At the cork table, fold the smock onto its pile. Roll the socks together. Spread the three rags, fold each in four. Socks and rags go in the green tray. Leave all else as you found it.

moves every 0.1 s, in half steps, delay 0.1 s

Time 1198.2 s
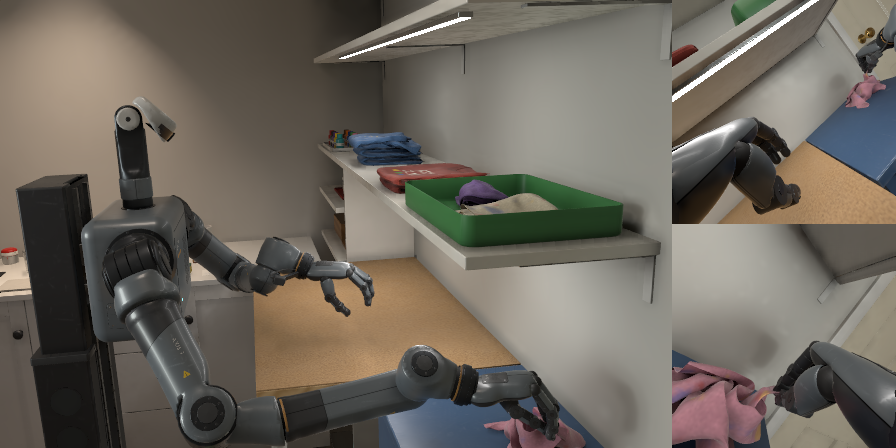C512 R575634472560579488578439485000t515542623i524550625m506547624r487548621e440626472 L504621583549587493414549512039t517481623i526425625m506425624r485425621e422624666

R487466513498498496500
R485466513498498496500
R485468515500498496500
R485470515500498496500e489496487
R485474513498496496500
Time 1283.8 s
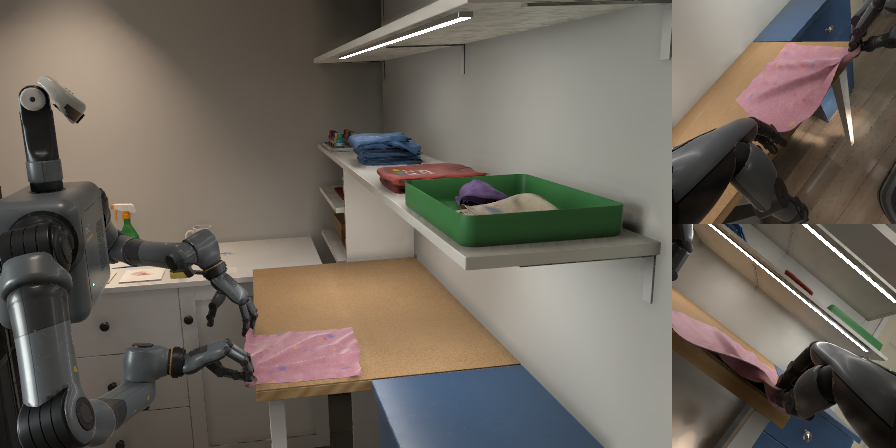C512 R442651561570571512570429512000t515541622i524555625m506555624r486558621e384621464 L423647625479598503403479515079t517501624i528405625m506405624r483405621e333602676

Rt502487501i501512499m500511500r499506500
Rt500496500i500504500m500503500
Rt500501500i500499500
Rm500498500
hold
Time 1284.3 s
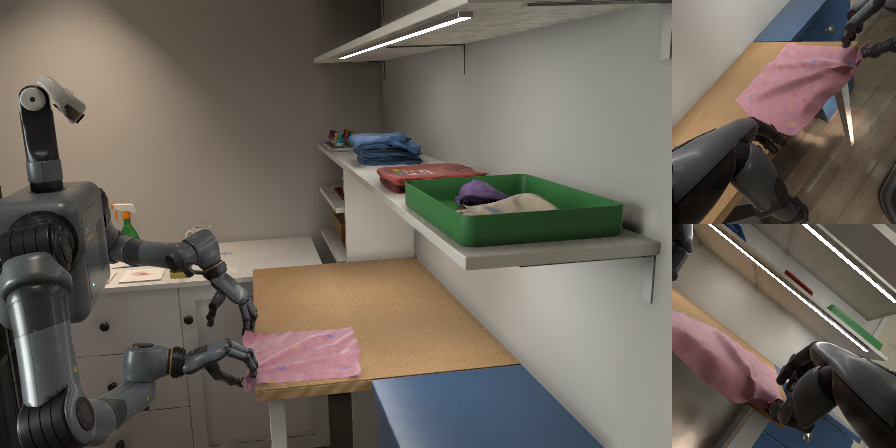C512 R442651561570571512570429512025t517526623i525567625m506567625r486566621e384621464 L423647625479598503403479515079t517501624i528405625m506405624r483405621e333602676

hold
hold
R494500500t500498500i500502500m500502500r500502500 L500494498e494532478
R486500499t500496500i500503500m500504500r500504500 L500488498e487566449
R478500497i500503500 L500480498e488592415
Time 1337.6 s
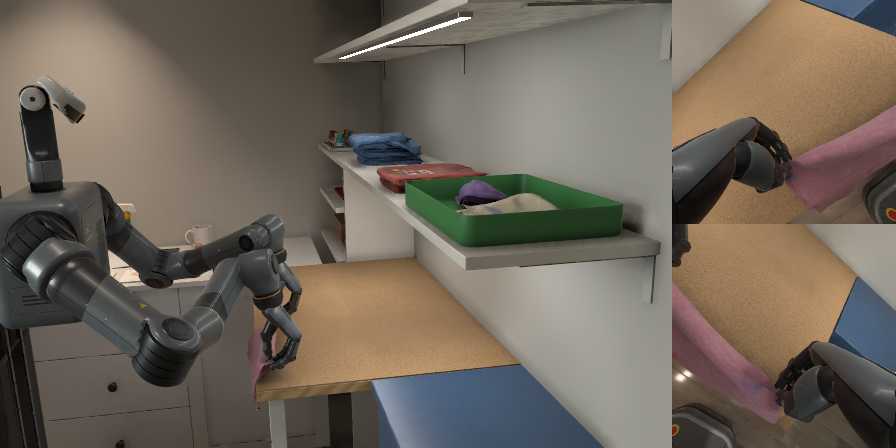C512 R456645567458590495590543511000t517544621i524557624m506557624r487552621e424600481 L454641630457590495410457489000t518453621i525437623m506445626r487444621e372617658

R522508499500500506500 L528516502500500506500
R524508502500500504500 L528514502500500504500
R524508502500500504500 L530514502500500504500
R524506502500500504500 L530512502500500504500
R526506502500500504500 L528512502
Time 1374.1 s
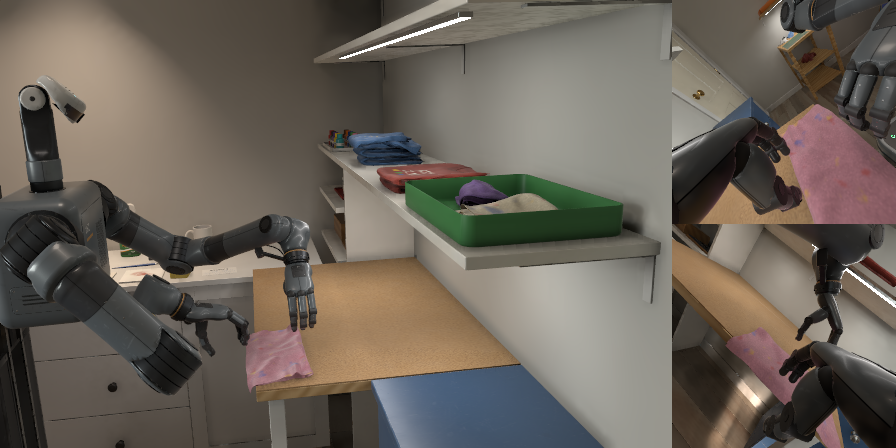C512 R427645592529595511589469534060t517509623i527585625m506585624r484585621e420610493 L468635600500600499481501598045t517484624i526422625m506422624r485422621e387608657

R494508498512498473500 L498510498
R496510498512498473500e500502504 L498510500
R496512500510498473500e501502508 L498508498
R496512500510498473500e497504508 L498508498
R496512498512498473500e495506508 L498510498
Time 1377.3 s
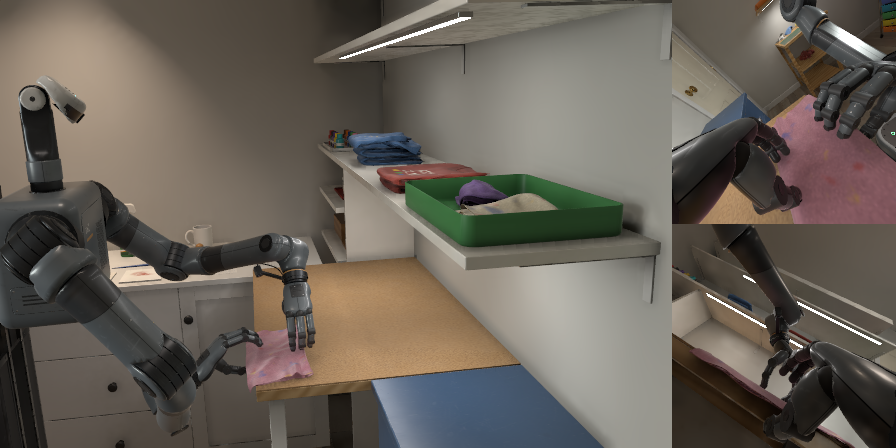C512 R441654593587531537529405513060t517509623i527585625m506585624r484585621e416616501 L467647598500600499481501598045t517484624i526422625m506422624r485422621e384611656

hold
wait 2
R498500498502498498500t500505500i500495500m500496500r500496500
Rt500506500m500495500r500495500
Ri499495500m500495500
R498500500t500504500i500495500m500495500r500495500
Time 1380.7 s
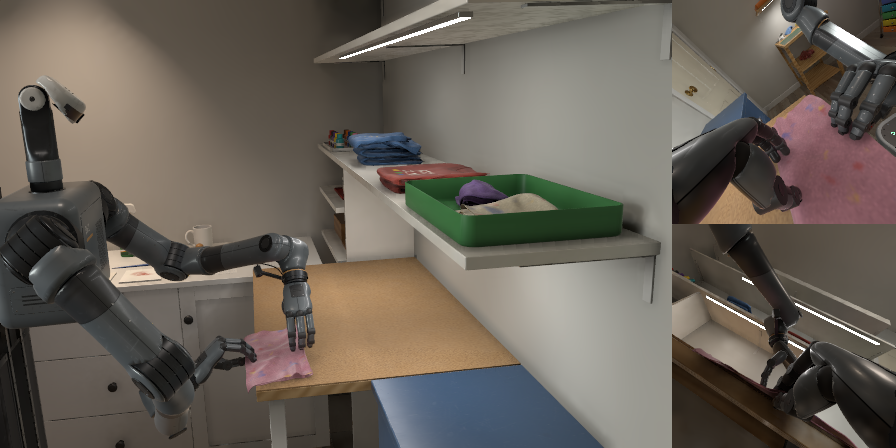C512 R439654592587530538528405512000t516537624i524550625m506552626r487549622e415617500 L467647598500600499481501598045t517484624i526422625m506422624r485422621e384611656

hold
L500504500
L500510502
L500512502
L500512502
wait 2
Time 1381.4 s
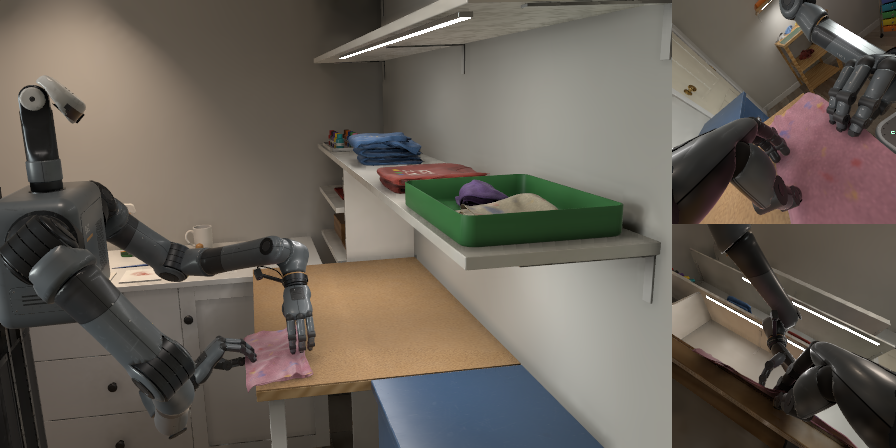C512 R439654592587530538528405512000t516538624i524550625m506552626r487549622e415617500 L467649599500600499481502598045t517484624i526422625m506422624r485422621e383612655

hold
L500502500
L500504500
L500506500
L500506500
L500506500
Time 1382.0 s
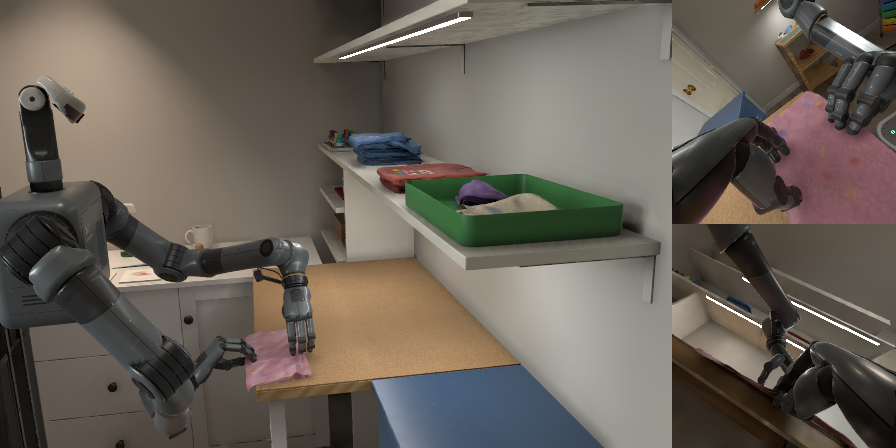C512 R439654592587530538528405512000t516538624i524550625m506552626r487549622e415617500 L467650599500600499481502598045t517484624i526422625m506422624r485422621e383612655

L500506500
L500504500
hold
Lm500499501
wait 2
L500504500502500500500m500499501
hold
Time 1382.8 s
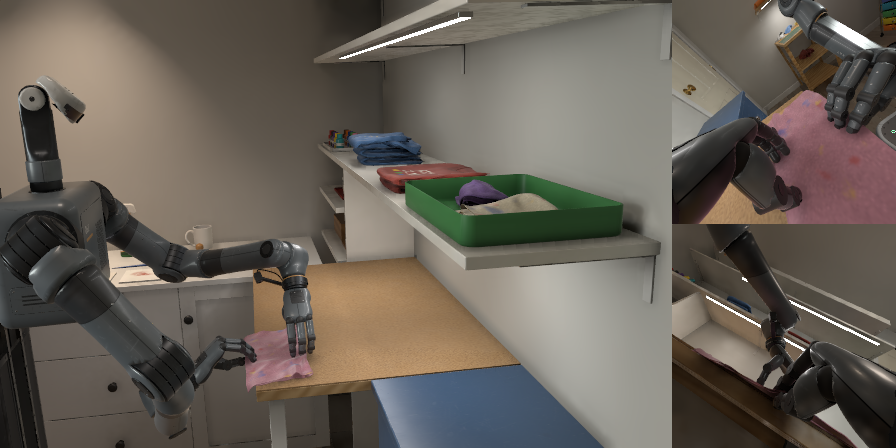C512 R439654592587530538528405512000t516538624i524550625m506552626r487549622e415617500 L467651598501600498481502598045t517484624i526422625m506422625r485422621e383612655

Lm500498500
L500506500
hold
hold
R500502500 Lm500498501
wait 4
L498506502500500500500t499500500
hold
L500506500m500498501
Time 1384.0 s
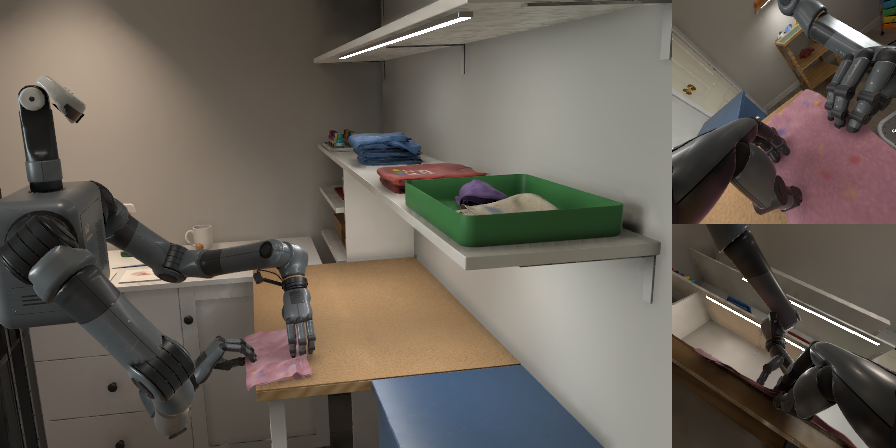C512 R439654592587530538528405512000t516538624i524550625m506552626r487549622e415617500 L467651598501600498481502598046t517484624i526422625m506422624r485422621e383612655

hold
Lt500501500
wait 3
Li500500499
hold
Lm500497501
hold
Li500500501
hold
hold
Lt500497500i500503500m500503500r500504500
Lt500495500i500505500m500505500r500505500
Lm500505500r500506500
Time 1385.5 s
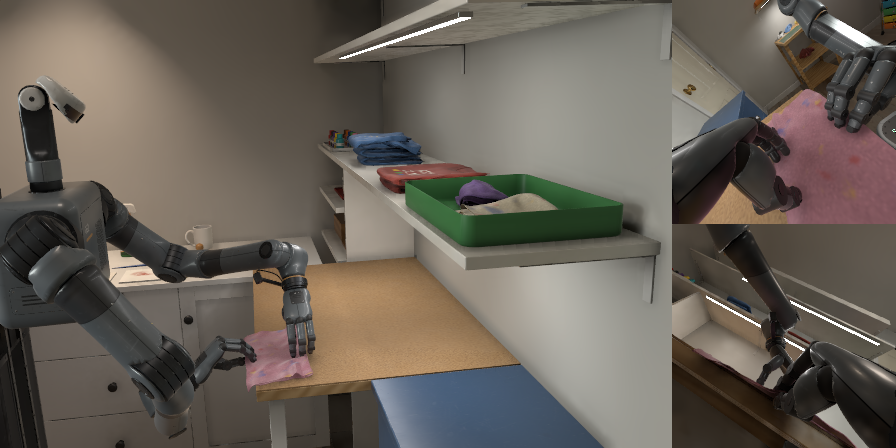C512 R439654592587530538528405512000t516538624i524550625m506552626r487549622e415617500 L467651598501600499481502598045t517484624i526423625m506422625r485424621e383612655

L500508502t500495500i499505500m500506500r501506500
Lt500495500i499506500m500506500r501506500
L500506502m500506500r501506500
Rr500499499 Lt500495500i499507500m500506500r501506500
Lt501494500i499507500m500506500r501506500
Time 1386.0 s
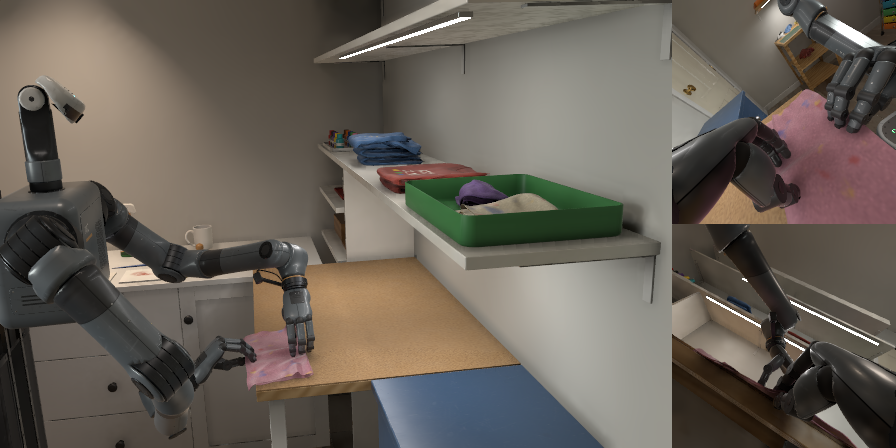C512 R439654592587530538528405512000t515538624i524550625m506552626r487549622e415617500 L467651598501600499481502598034t516480624i526428625m506431625r486433621e383612655

Lt501494500i499508500m500506500r501506500
Lt500494500i500504499m500506500r501506499
L500506504500500502500t500494500m500506500r501506499
Lt500494500m500506500r501506500
Lt500493499m500506499
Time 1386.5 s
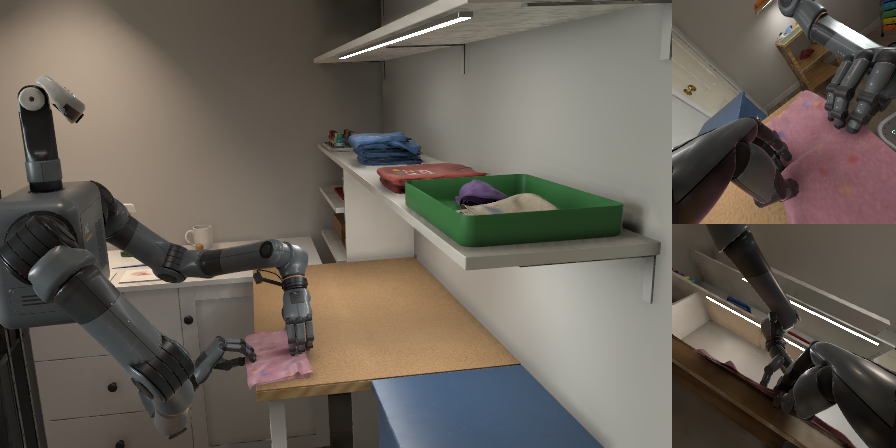C512 R439654592587530538528405512000t515538624i524550625m506552626r487548621e415617500 L467651598501600498481502598021t516474624i525433625m506439625r486442621e383612655

Lt500492499m500507499r500505500
Lt500492499m500506499r501506500
Lt501498500m500506500r501506500
Lm500506499r500505500
Lt501490497i500504499m500503498r500496500
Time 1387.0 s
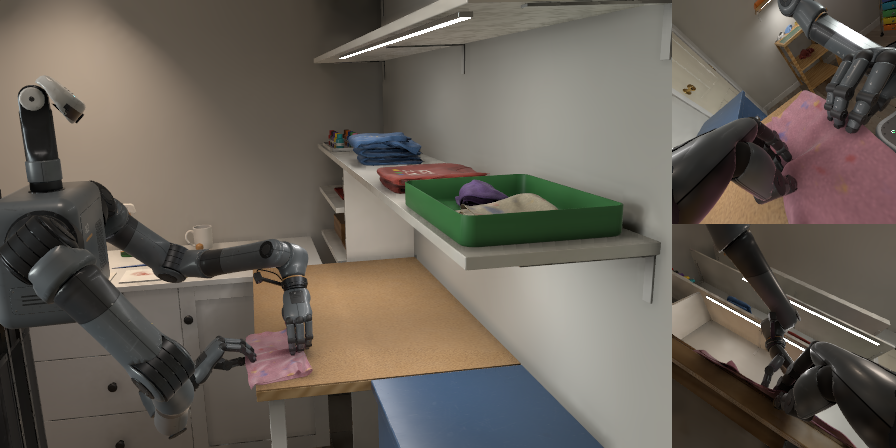C512 R439654592587530538528405512000t515538624i524550625m506552626r487548621e415617500 L467651598501600498481502598015t516471624i525433625m506446626r487450621e383612655

L500508502500500500500t502478493i499510497m500505496
Lt504467487i499516495m500508495
Lt504468486i499514495m500510495
L502504500t502475488
L502504500r500501500
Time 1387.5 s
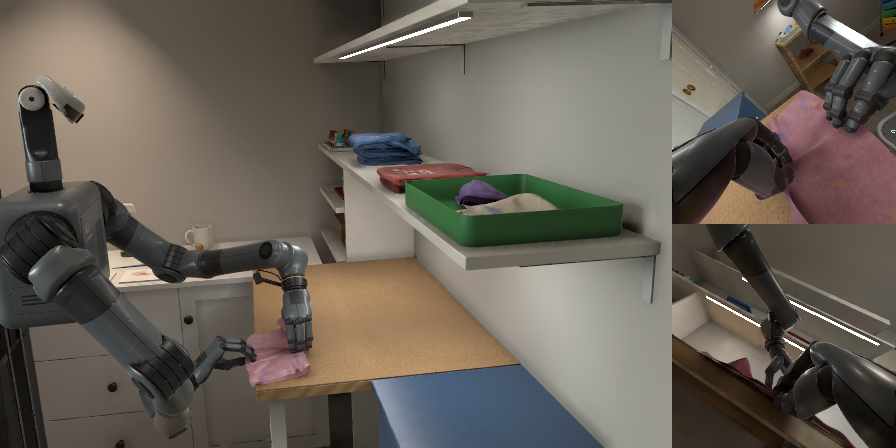C512 R439654592587530538528405512000t515538624i524550625m506552626r487548621e415617500 L467651598501600498481502598000t519458621i525442622m506447624r487446621e383612655

Lt502479490
Lt502478490m500509496
hold
Lm500510496
Lt502478489i499510496r500501500
Li499511496
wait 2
R498496500 L502500500m500510496
R498490500 L502494500
R498482502t506532485 L502484502t502477489
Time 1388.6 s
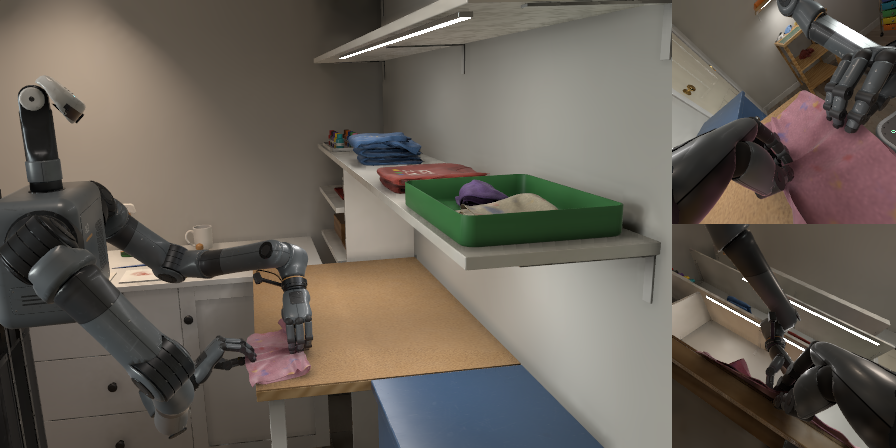C512 R439654592587530538528405512000t515538624i524550625m506552626r487548621e415617500 L467651598501600498481502598000t519457621i525442623m506448624r487448621e383612655

R496472502e514488497 L500476502m500510495r500501500
R496466500e516484495 L500468500
R496462500 L502462498500502500500i499512496m500511495
R496458498 L502458498500504500500
R494458498 L502458498502506500500
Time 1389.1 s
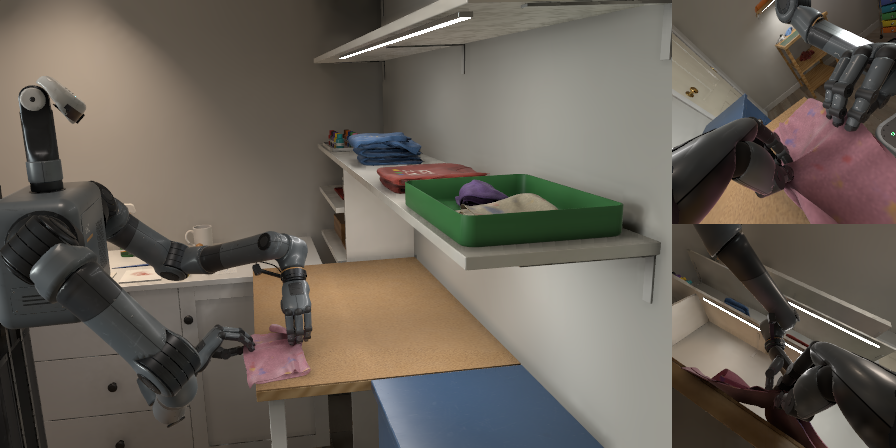C512 R439646593587531538528405512000t515538624i524550625m506552626r487548621e418613498 L466644598500600498482502598000t519457621i525442623m506448625r487449621e384611656

R494460500498500500500e503492484 L502458498502506500500t502476488r500501500
R494458502e495500480 L502456498502506500500i499512495
R494458500 L502456496502506500500
R494458498 L502456496
R496458498 L504456498500502500500
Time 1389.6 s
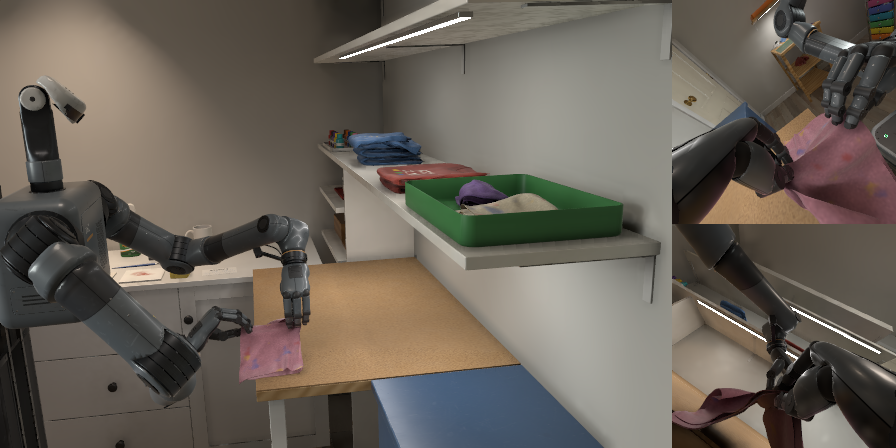C512 R438634592587531538528405513000t515539624i524550625m506552626r487548621e420611494 L466633597500600500487500599000t519457622i525442623m506448625r487449621e388607657

R496460498 L504456498
R496460498 L504458496
R496458496e513484493 L504456494
R496458494e513482493 L504456494
R497460492e509484491 L504458494
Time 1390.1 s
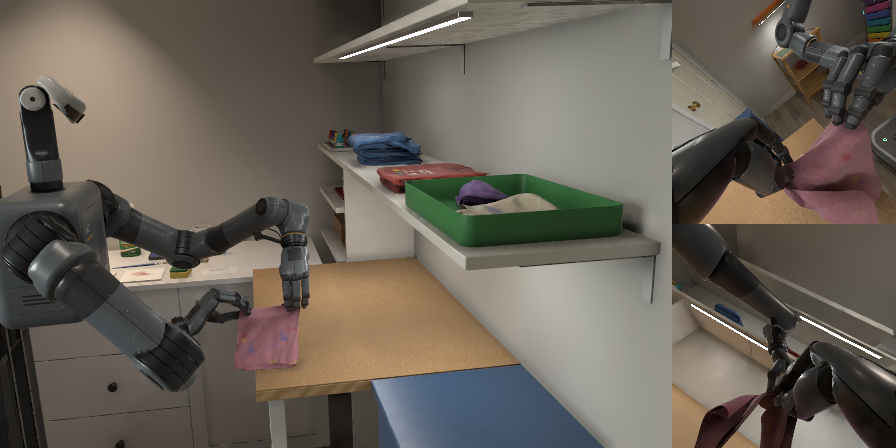C512 R438623592587531538528405513000t515539624i524550625m506552626r487548621e422607491 L466622596500600500488500599000t519457622i525442623m506448625r487449621e392603657

R497464492e507488490 L504462496
R496470494e507490492 L504468496
R496478496e504492496 L504476498
R496484498 L504482498
hold
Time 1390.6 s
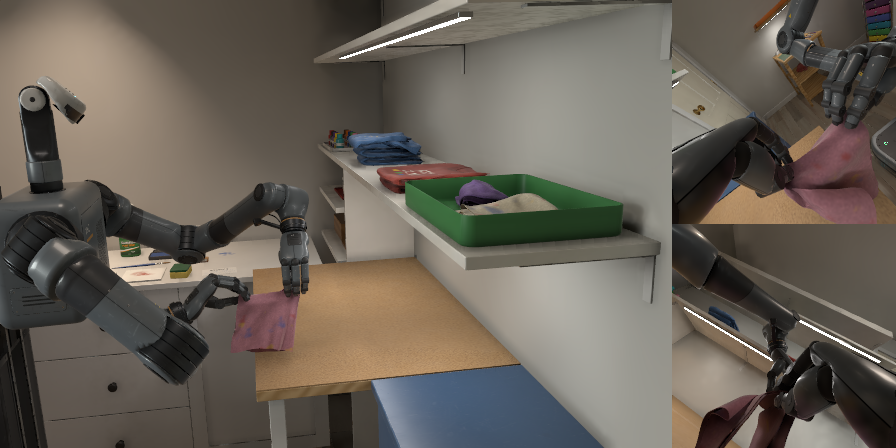C512 R438614590587531538528405513000t515539624i524550625m506552626r487548621e425604489 L466613595499600500488500599000t519457622i525442623m506448625r487449621e395600657

R496498500500500502500
hold
hold
hold
hold
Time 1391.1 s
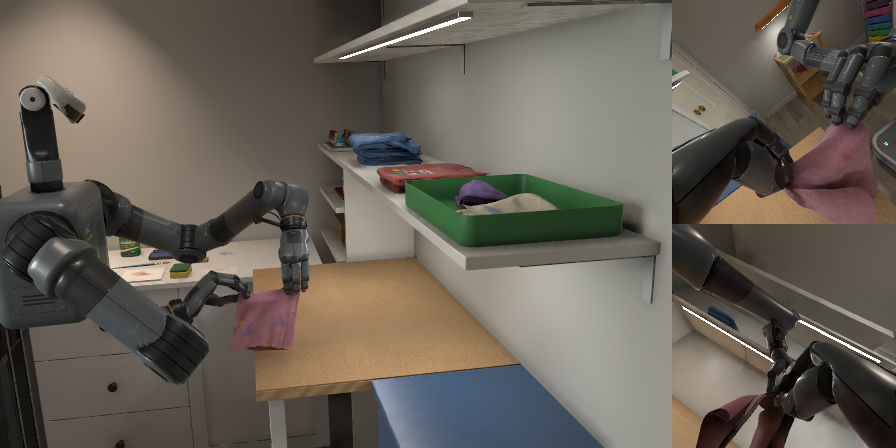C512 R438613590587531538529405513000t515539624i524550625m506552626r487548621e425603489 L466612595499600500488500599000t519457622i525442623m506448625r487449621e395600657

hold
hold
hold
hold
hold
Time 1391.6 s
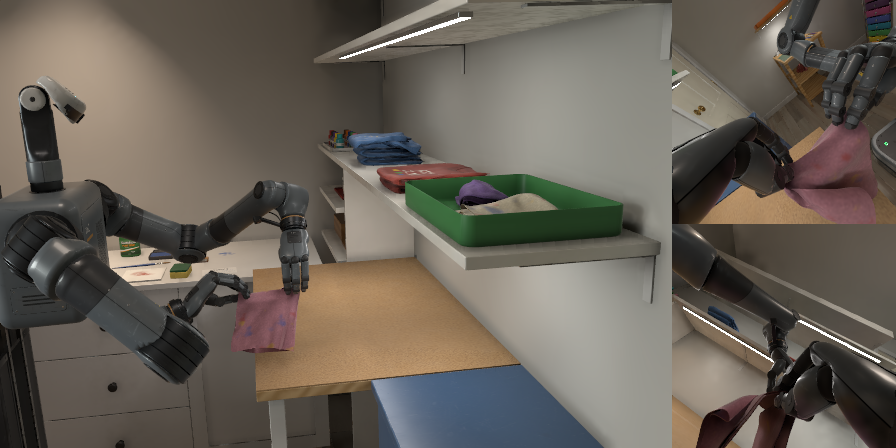C512 R438613590587531538529405513000t515539624i524550625m506552626r487548621e425603489 L466612595499600500488500599000t519457622i525442623m506448625r487449621e395600657

hold
hold
hold
hold
hold
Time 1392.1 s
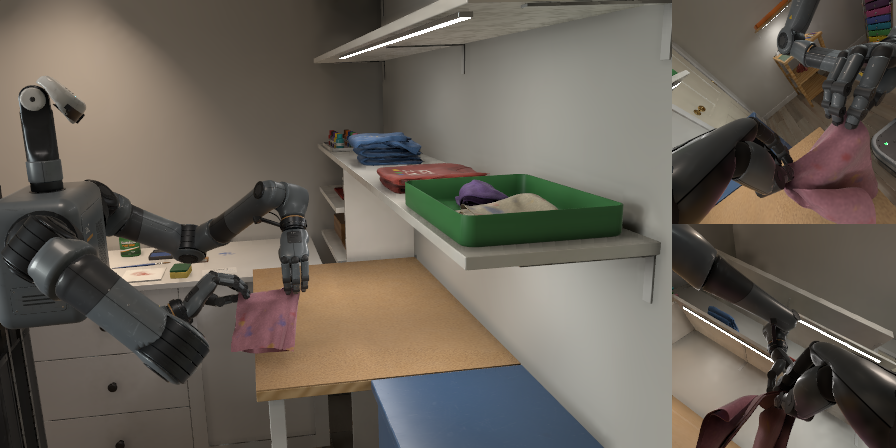C512 R438613590587531538529405513000t515539624i524550625m506552626r487548621e425603489 L466612595499600500488500599000t519457622i525442623m506448625r487449621e395600657

hold
hold
hold
hold
hold
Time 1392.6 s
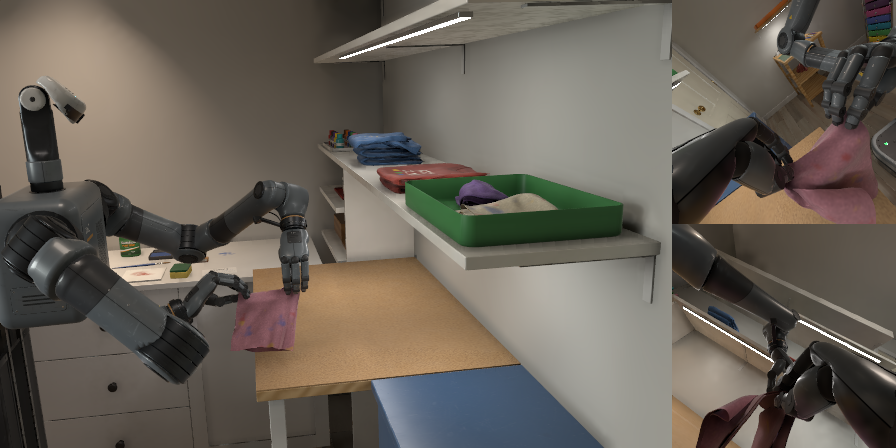C512 R438613590587531538529405513000t515539624i524550625m506552626r487548621e425603489 L466612595499600500488500599000t519457622i525442623m506448625r487449621e395600657

hold
hold
hold
hold
hold
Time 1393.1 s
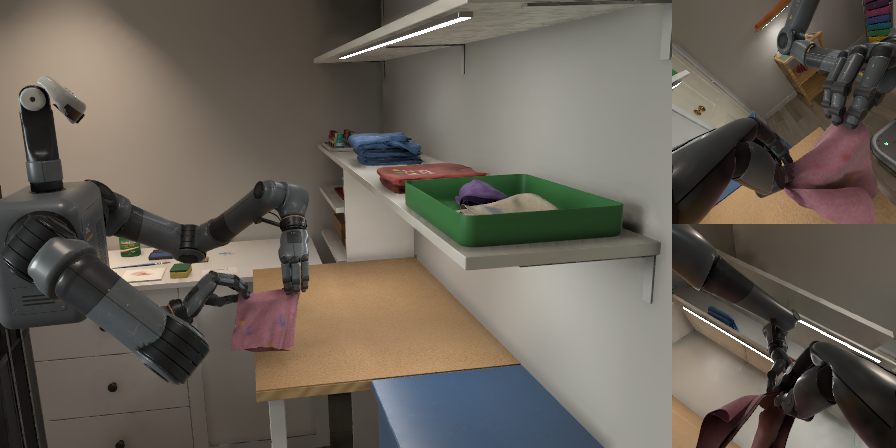C512 R438613590587531538529405513000t515539624i524550625m506552626r487548621e425603489 L466612595499600500488500599000t519457622i525442623m506448625r487449621e395600657

hold
hold
hold
hold
hold
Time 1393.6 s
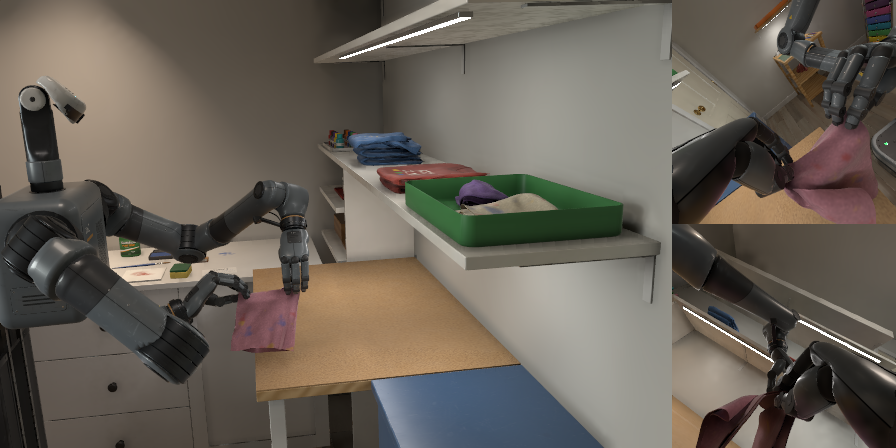C512 R438613590587531538529405513000t515539624i524550625m506552626r487548621e425603489 L466612595499600500488500599000t519457622i525442623m506448625r487449621e395600657

hold
hold
hold
L502496500502506498500
L502496500504514498500
L502496500506522498500
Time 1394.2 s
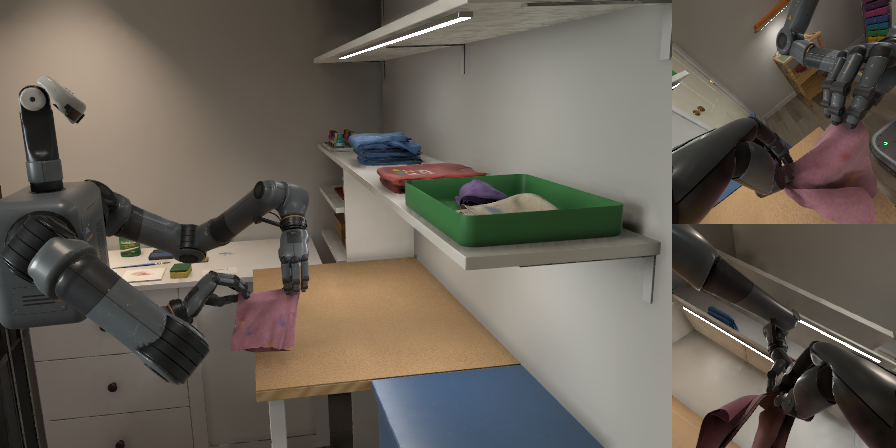C512 R438613590587531538529405513000t515539624i524550625m506552626r487548621e425603489 L466612595499600500489500599000t519457622i525442623m506448625r487449621e395599656

L500498500508530499500
L500496498508532497500
L498496498508532497500
L498496500510532497500i499513495
L498496498510534497500e522470494
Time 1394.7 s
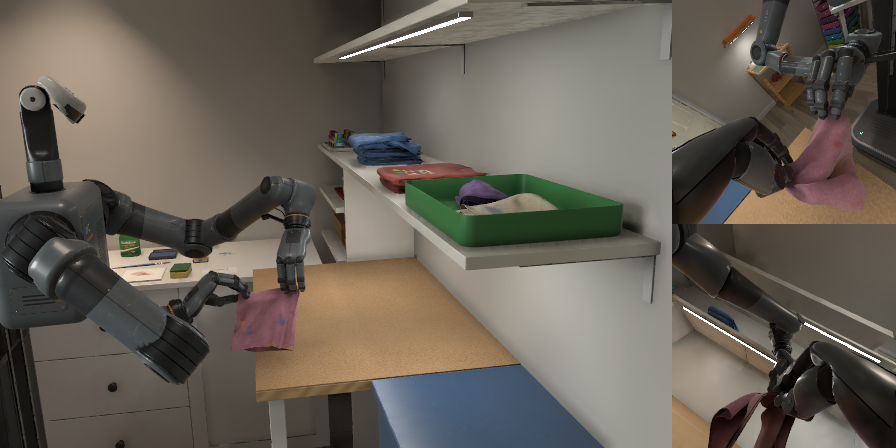C512 R438613590587531538529405513000t515539624i524550625m506552626r487548621e425603489 L466612595503600507516492598000t519457622i525442623m506448625r487449621e400595654

L500498498510534499500m500511494e520460501
L500498500508532499500e520458503
L500496502506524498500e514466503
L500496502506518498500
L500498502504510498500e506486500
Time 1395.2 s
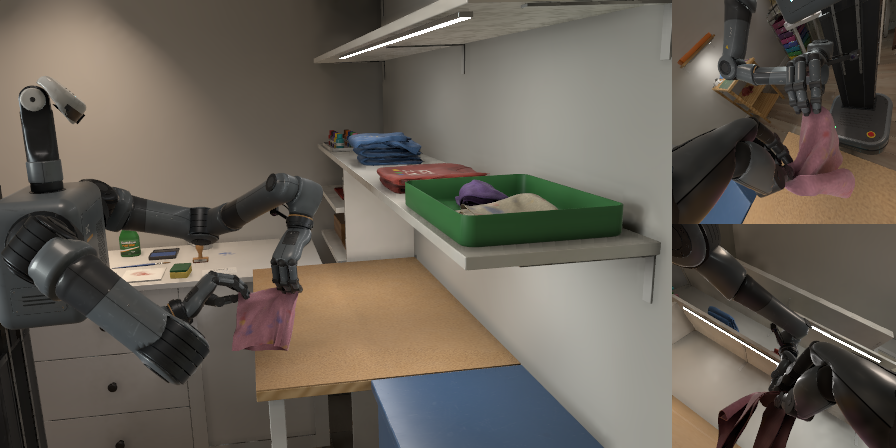C512 R438613590587531538529405513000t515539624i524550625m506552626r487548621e425603489 L465611594507599514543484589000t519457622i525442623m506448625r487449621e405586654

hold
hold
hold
hold
hold
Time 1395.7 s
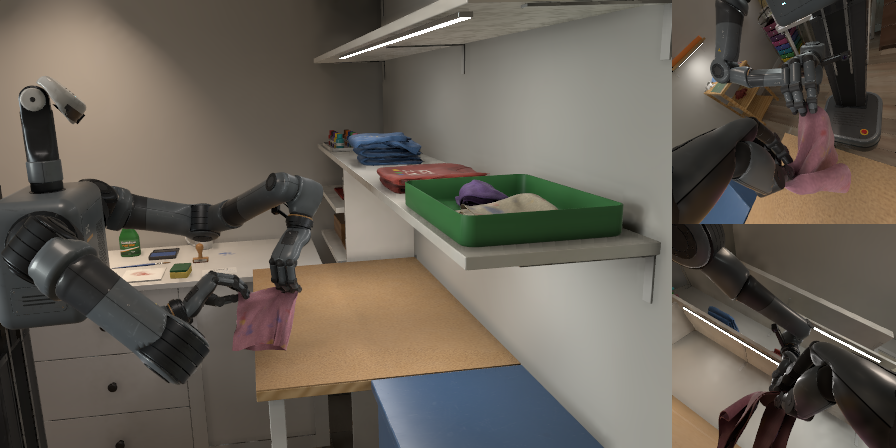C512 R438613590587531538529405513000t515539624i524550625m506552626r487548621e425603489 L465611594508598515546482587000t519457621i525441623m506448625r487449621e406584654

hold
hold
hold
hold
R496498506500502500500 L501498508e497492508
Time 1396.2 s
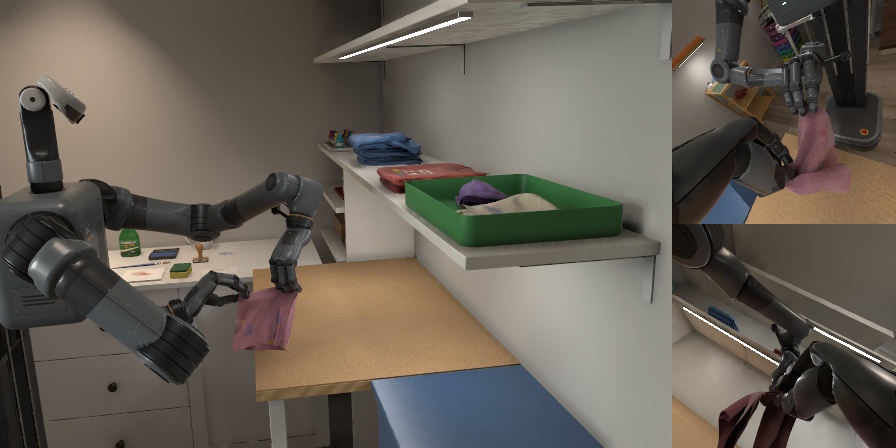C512 R438613590587531538529405513000t515539624i524550625m506552626r487548621e425603489 L465611594508598515546482587000t519457621i525441623m506448625r487449621e406584654

R493496514 L499498516498498500500e493486518
R490496523500502500500 L496496526e488482525
R488496531498504500500 L494496534498496500500e484488527
R487496539498506500500 L491496540498494500500e478496529
R485496545 L491496545496494502500
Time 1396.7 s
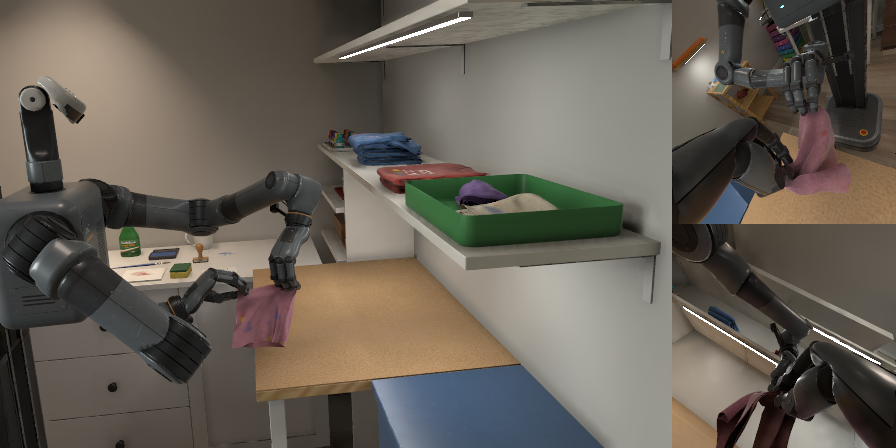C512 R437612595588531536529405513000t515539624i524550625m506552626r487548621e424606494 L464611599508599514545484588000t519457621i525441623m506448625r487449621e404582659

R485496547500504498500e481530549 L490498551498492502500
R487498549498506498500e471536546 L490498551498492500500
R489500549498506500500e473530550 L492500552498492500500
R489500549500506500500e480518553 L492500552500492500500
R491502549500506500500 L495502550500492500500
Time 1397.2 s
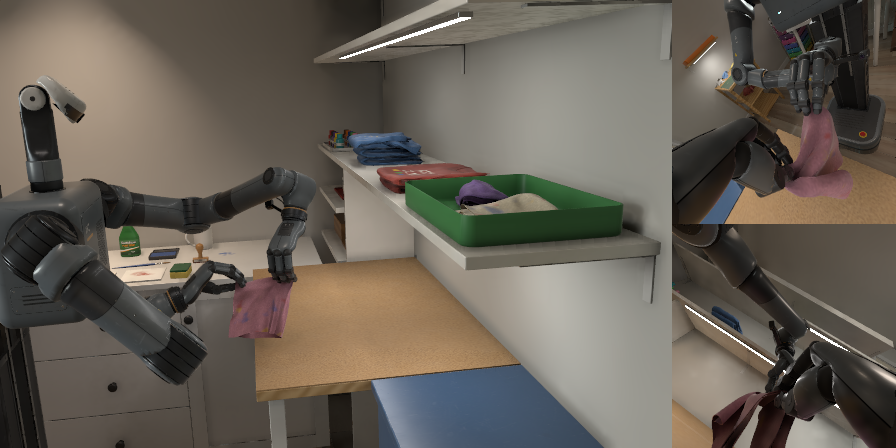C512 R435612606590531532528405512000t515539624i524550625m506552626r487548621e419613508 L461610610506599512539486591000t519457621i525442623m506448625r487449621e396582667

R491504549500504500500 L495502550500490500500
R491506547502504500500 L495504550500490500500
R491508545506506500500 L495510548502490500500
R493516542510510501500 L497518542502488500500
R494526532514512501500 L498526532502486500500
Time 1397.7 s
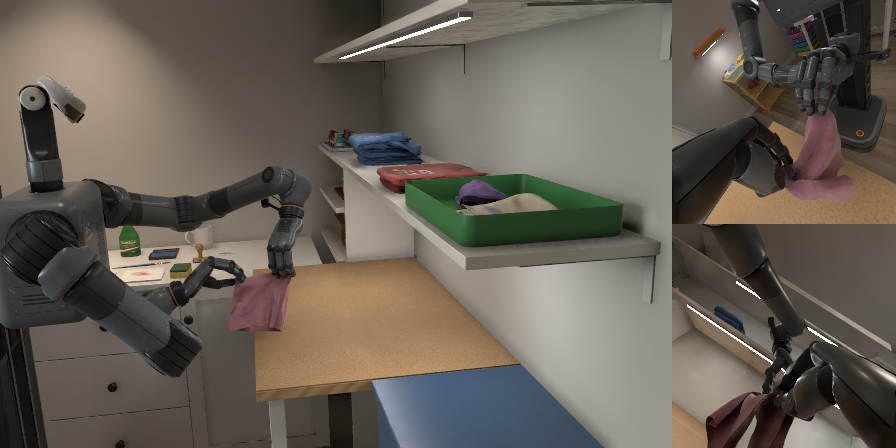C512 R433613619591530527529405510000t515539624i524550625m506552626r487548621e413616522 L460611624505599513531487594000t519457621i525442623m506448625r487449621e389581672

R495536514520512503500 L499536512504488498500
R498544496524512506500e449530517 L500544494508490499500
R499546484526512506500 L503544482510490499500
R499546478528510506500 L504540476510490497500
R502540474528508506500 L504538470512492497500
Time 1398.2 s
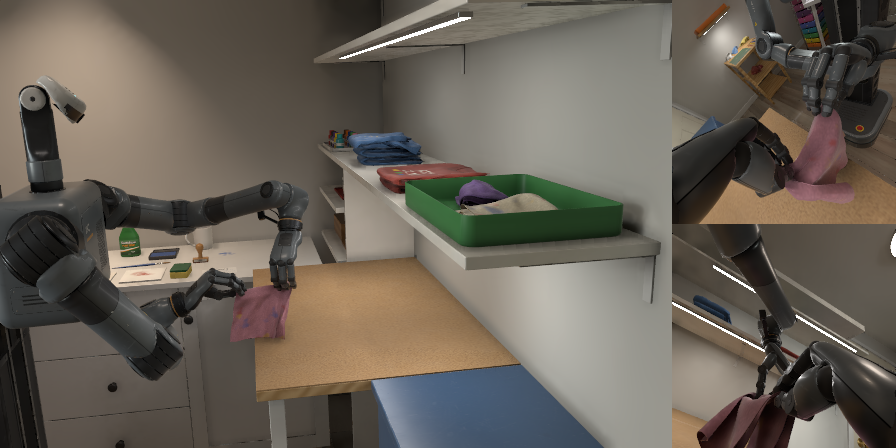C512 R432623623593528522531406487000t515539623i524550625m506552627r487548621e402622530 L459622627503598518519481596000t519457621i525442623m506448625r487450621e385585674

R502534470528508506500 L504534468514494497500
R502528468524508506500 L504526466512494497500
R502522470518506505500 L504518468510496497500
R502514476512504503500 L504512476508498499500
R501508484508504503500 L501508484506498498500
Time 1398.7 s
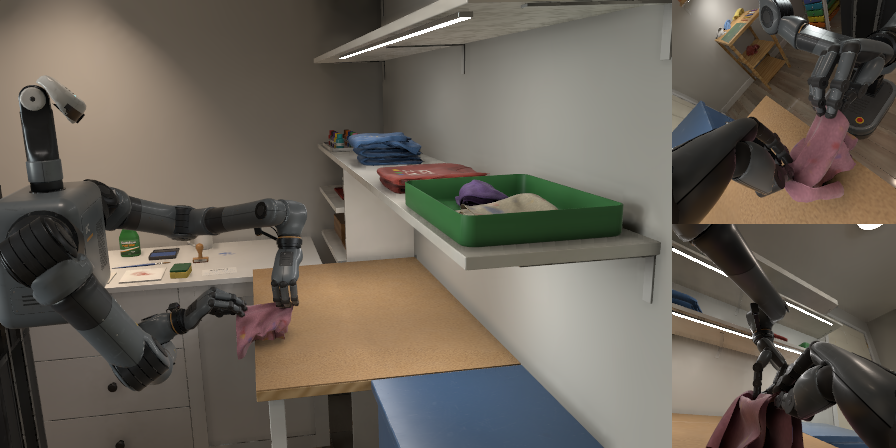C512 R433632615594528522534413464000t515539623i524550625m506552627r487548621e396626528 L460630619504595530512470595000t519456621i525442623m506448625r487450621e388588670

R501504492504502502500 L501504492
hold
hold
hold
hold
R500504494504502500500 L502504496502500500500
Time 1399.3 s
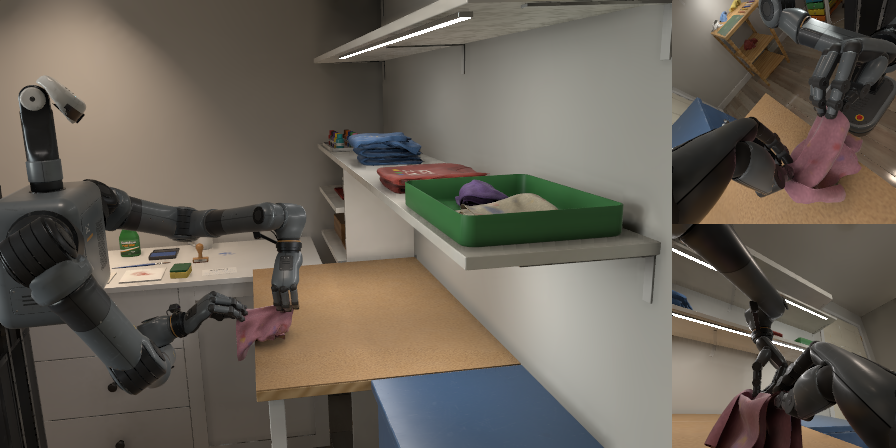C512 R434633613593528522535415460000t515539623i524550625m506552627r487548621e395627527 L461631617504595532511468594000t519456621i525442623m506448625r487450621e389588669

R503508490506502502500 L505508490504500500500
R505512484508504505500 L505510482506498500500
R506514476512506505500 L508512476506496498500
R508518470514506505500 L508518470508496499500
R508522466516506505500 L508522464510496501500
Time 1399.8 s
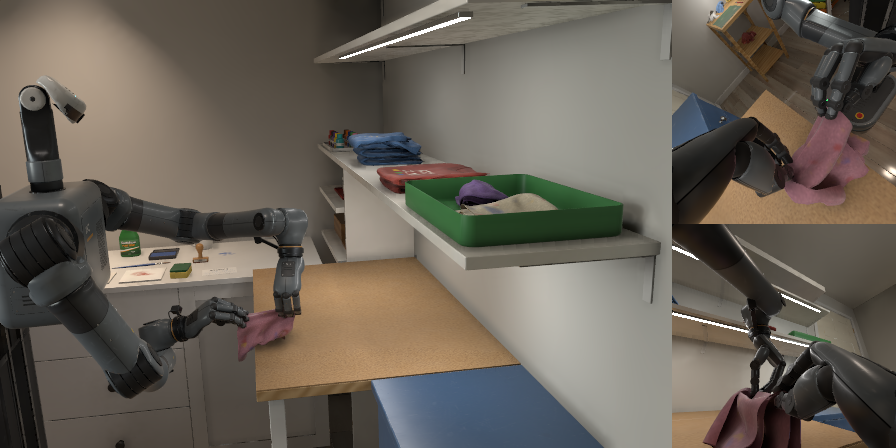C512 R435636609593529521536419453000t515539623i524550625m506552627r487548621e394628525 L462634613504593536509463593000t519456621i525442623m506448625r487450621e392589667

R508522464518506505500 L509522462510496501500
R509522462518504505500e474518472 L509520460510496499500
R507520462516504505500e464520467 L507518460508496499500
R505518460514504505500e466518468 L505518460506498498500
R503516462514502503500e468514466 L505518460506498498500
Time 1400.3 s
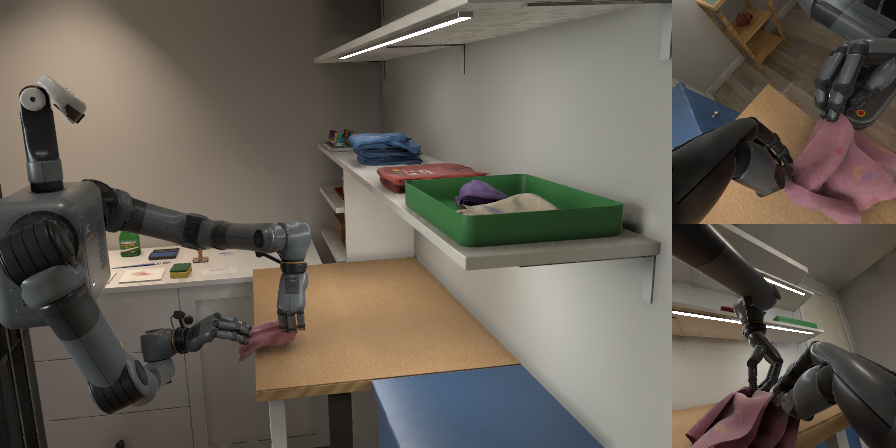C512 R437642599593530522537430439000t515539623i524550625m506552627r487548621e388632518 L464640603502589545505455589000t519456621i525442623m506448625r487450621e398592659

R503518460514500501500e470512464 L505518460506496498500
R505518460514500501500e478508462 L505516460506496498500
R505516460512500501500 L505514458506498500500
R503516458512500501500 L505514458506500500500
R503516460512500501500 L505514460
